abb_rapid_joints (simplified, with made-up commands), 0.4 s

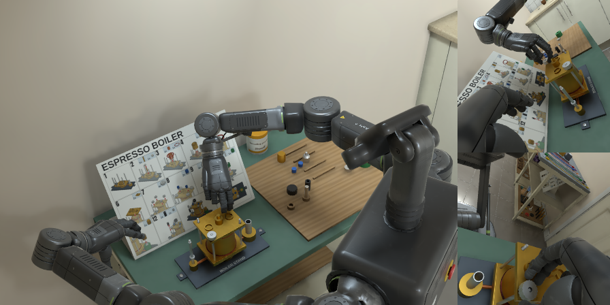R joints 85 22 -88 55 123 -94 -101, 509 -112 157, -3 3 -100, -69 72 4, 26, tips 15 26 125, 23 67 125, 6 68 125, -10 40 66, -22 39 59. L joints 78 22 -45 31 103 -99 -87, 596 194 209, -4 -28 -96, 10 95 -28, 96, tips 15 12 123, 21 -106 124, 4 -106 125, -13 -107 122, -28 -104 102. Torso joints 290. Base. Camera -147 727 1281, 45 -60 -66, -83 -56 -6
T_ROB_R: MoveAbsJ [85.3,22.3,-87.5,55.1,123.2,-93.8,-101.1], v10, fine, tool0;
T_ROB_R: g_MoveTo 26.1;
T_ROB_R: Set_thumb [14.7,26.5,124.6];
T_ROB_R: Set_index [23.2,67.4,125.2];
T_ROB_R: Set_middle [5.9,67.7,125.3];
T_ROB_R: Set_ring [-9.8,40.5,65.8];
T_ROB_R: Set_little [-21.7,38.9,59.3];
T_ROB_L: MoveAbsJ [77.6,22.5,-44.8,31.2,102.9,-98.5,-87.4], v10, fine, tool0;
T_ROB_L: g_MoveTo 96.0;
T_ROB_L: Set_thumb [15.0,12.0,123.1];
T_ROB_L: Set_index [21.1,-105.7,124.2];
T_ROB_L: Set_middle [4.0,-106.2,125.3];
T_ROB_L: Set_ring [-12.5,-106.9,121.5];
T_ROB_L: Set_little [-28.1,-104.4,102.2];
Set_torso [290.5];
Set_base [0.0,0.0,0.0];

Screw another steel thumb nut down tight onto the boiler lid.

T_ROB_R: MoveAbsJ [86.3,22.3,-89.5,55.1,124.7,-93.1,-101.5], v20, fine, tool0;
T_ROB_R: g_MoveTo 20.7;
T_ROB_R: Set_thumb [14.7,31.0,124.6];
T_ROB_R: Set_index [23.2,64.9,125.2];
T_ROB_R: Set_middle [5.9,64.2,125.3];
T_ROB_R: Set_ring [-9.8,40.5,65.9];
T_ROB_R: Set_little [-21.6,39.6,59.1];
T_ROB_L: MoveAbsJ [77.7,22.4,-44.8,31.3,102.9,-98.5,-87.3], v10, fine, tool0;
Set_base [-0.1,-0.1,0.0];
